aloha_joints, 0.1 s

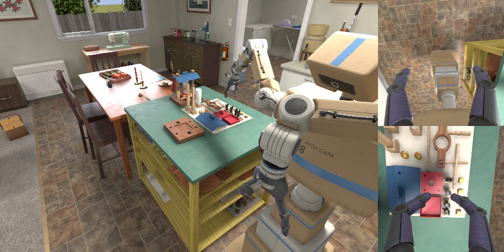R joints 31 138 -132 78 11 38 -112, -190 -760 171, 1 -26 -97, -100 -1 0, 40, tips 0 -29 146, 0 28 146. L joints 135 -12 -121 68 -70 54 -103, 408 41 264, 0 0 -100, 0 -100 0, 126, tips 0 75 146, 0 -74 147. Torso joints 483. Base. Camera 765 242 768, -44 -72 -53, -85 53 -2
[2.352, -0.206, -2.110, 1.179, -1.221, 0.943, -1.795, 1.00, 0.000, 0.075, 0.146, 0.000, -0.074, 0.147, 0.544, 2.406, -2.296, 1.363, 0.193, 0.670, -1.958, 0.32, 0.000, -0.029, 0.146, 0.000, 0.028, 0.146, 0.483, 0.000, 0.000, 0.000]

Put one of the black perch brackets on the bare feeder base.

[2.352, -0.207, -2.110, 1.179, -1.222, 0.944, -1.795, 1.00, 0.000, 0.075, 0.146, 0.000, -0.074, 0.147, 0.650, 2.338, -2.360, 1.238, 0.181, 0.695, -1.966, 0.32, 0.000, -0.029, 0.145, 0.000, 0.028, 0.146, 0.483, 0.000, 0.000, 0.000]
